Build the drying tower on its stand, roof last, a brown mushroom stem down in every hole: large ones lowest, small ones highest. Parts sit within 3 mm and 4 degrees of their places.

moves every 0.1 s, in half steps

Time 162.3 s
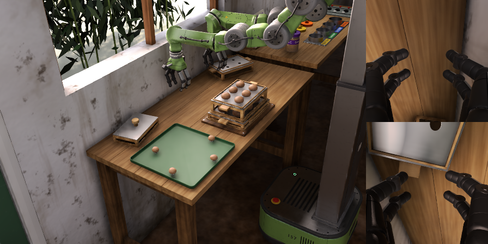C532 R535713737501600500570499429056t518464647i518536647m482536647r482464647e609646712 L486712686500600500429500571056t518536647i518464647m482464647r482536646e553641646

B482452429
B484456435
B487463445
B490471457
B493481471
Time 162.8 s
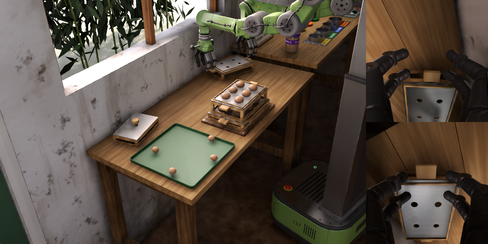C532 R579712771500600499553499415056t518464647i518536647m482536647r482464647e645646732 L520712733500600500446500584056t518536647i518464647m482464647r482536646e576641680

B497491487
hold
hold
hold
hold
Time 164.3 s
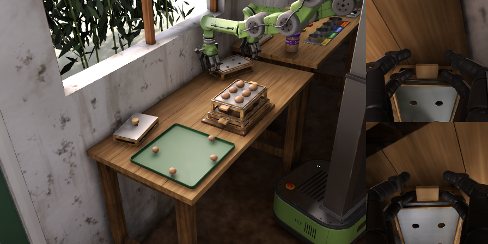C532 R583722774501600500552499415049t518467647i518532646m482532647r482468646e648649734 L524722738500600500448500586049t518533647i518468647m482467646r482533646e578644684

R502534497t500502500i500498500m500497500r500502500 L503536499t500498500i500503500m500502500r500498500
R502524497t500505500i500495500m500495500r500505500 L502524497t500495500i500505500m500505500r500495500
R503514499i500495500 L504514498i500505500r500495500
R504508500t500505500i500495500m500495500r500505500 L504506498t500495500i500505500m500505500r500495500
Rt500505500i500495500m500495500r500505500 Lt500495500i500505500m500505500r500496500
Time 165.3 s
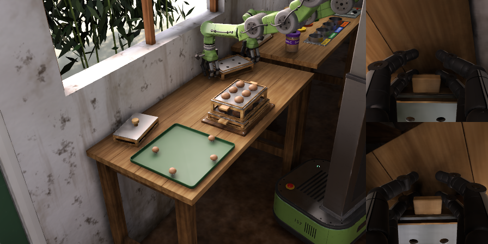C532 R582728774501600500552500415025t518480646i518521646m482521647r482479647e647649734 L524728738500600500448500586024t518520647i518480646m482479647r482522646e577645685

Rt500505500i500495500m500495500r500505500 Lt500495500i500505500m500505500r500496500
Rt500505500i500495500m500495500r500505500 Lt500495500i500505500m500505500r500496500
Rt500505500i500495500m500495500r500505500 Lt500495500i500505500m500505500r500496500
Rt500505500i500495500m500495500r500505500 Lt500495500i500505500m500505500r500496500
Rt500505500i500495500m500495500r500505500 Lt500495500i500505500m500505500r500496500
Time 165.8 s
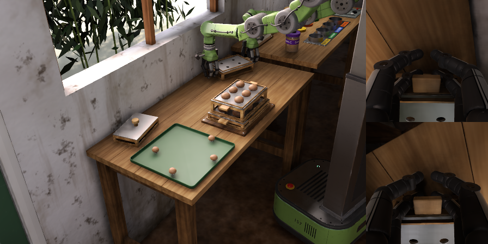C532 R582728774501600500552500415010t518488646i518514646m482514647r482487647e647649734 L524728738500600500448500586010t518512647i518487647m482486647r482517646e577645685

Rt500505500i500495500m500495500r500505500 Lt500495500i500505500m500505500r500496500
Rt500505500i500495500m500498500r500505500 Lt500495500i500505500m500505500r500496500
Rt500504500i500495500m500500499r500501500 L504496498t500496500i500505500m500505500r500496500
Rt500501500i500497500m500498499r500502499 Lt500497500i500505500m500506500r500495500
Rt500503498i500495497m500492497r500507497 Lt500498499i500503499m500503499r500498499
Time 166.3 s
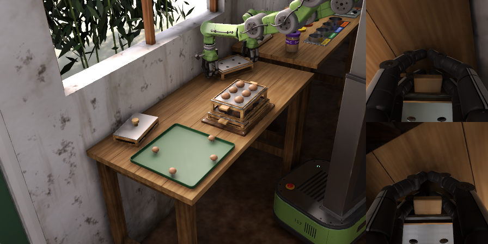C532 R582728774501600500552500415000t518494647i518508647m482511647r482491647e647649734 L524728738500600500448500586000t518506647i518493648m482492648r482512647e577645685

Rm500493498 Lt500496498i500505497m500505497r500495498
Rr500506498 Li500505497
Rt500502499
R502482497 L502482497
R502458497i500496499 L503458495
R500444481501498503500 L502442478500498500500
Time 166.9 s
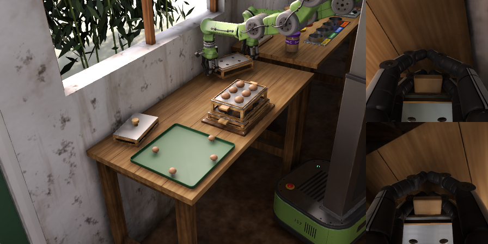C532 R582723774500600500552500415000t518494646i518507646m482509646r482492646e648649734 L524723737500600500448500586000t518506647i518493647m482493646r482511646e578645684

R494446455500494500500 L498444445500494500500
R487452432500492500500 L497452416500492500500
R484456422500492500500 L496458402500492500500i500504498
R484462418500492500500 L497462400498490499500t500497498
R485464421498490499500 L499464401498490499500
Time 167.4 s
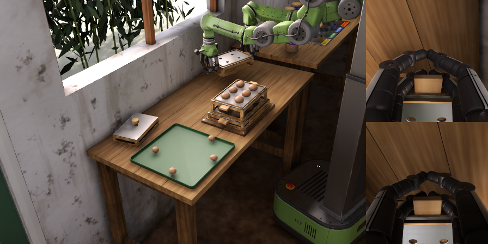C532 R578712755500600501558501418000t518494646i518507646m482509646r482492646e649651725 L522712715499600501442499581000t518505646i518493647m482493646r482511646e584649670

R486464422498490499500 L498464403498492499500
R487462420500492500500 L500464402498492499500t500498499
R489464417500492500500 L503464402498490499500
R491464418498490499500 L504462400498490499500
R491462418498490499500 L504462400498490499500
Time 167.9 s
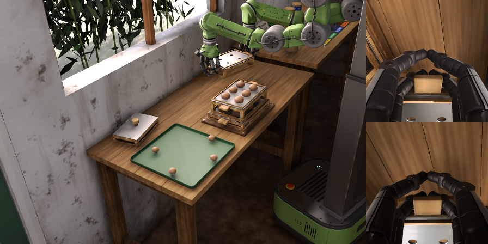C532 R574703734500600500565500424000t518494646i518507646m482509646r482492646e649650715 L522702690499600501435499576000t518506646i518493646m482493646r482511646e591650656

R493462419500492500500 L506464401498492499500
R493464419499492502500 L509464400498492499500
R496464418499490502500 L510464401498490499500
R497466419498490499500 L510466401498490499500
R498468417498490499500 L513470401498492499500
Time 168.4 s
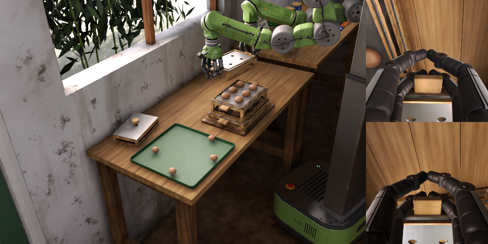C532 R572694712500600500571500429000t518494646i518507646m482509646r482492646e648647707 L524694664499600501429499571000t518506646i518493646m482493646r482511646e597647646

R498474415500492500500 L514476399498492499500
R500482411500492500500e496492479 L516484395498490499500e514502473
R501490412500490500500e497490466 L519490395498490499500e511508474
R503494413498490499500e497492466 L519496395498490499500e512504477
R503496413497490501500e495494481 L521496396498490499500e509504477
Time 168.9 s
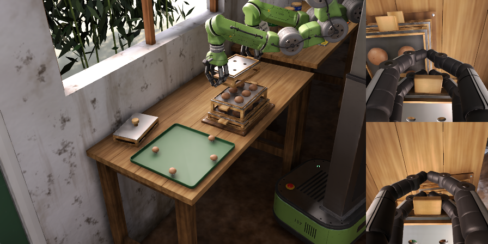C532 R572691692500600501576500435000t518494646i518507646m482509646r482492646e647645697 L527690640499600501424499565000t518506646i518493646m482493646r482511646e602647639

R505498414499490502500e497496482 L523500395498490499500e506508478
R506498420500490500500 L523500404498492499500e505506480
R507504430500492500500 L522506417498492499500
R506514448 L518514439498494499500
R503524467499496502500 L512524461i500503499
